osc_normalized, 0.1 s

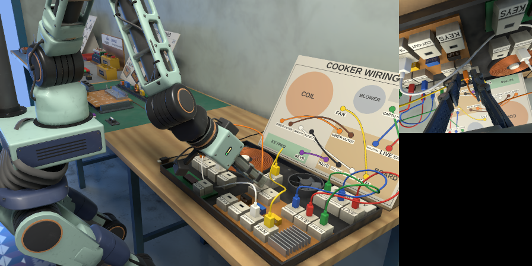R 309 -436 868, 71 -3 -70, 3 100 -1, 25. Base. Camera -195 -942 1257, 53 76 -38, 82 -58 0

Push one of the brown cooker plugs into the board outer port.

[-0.070, 0.005, 0.076, -0.004, 0.021, -0.014, 0.64, 0.000, 0.000, 0.000]
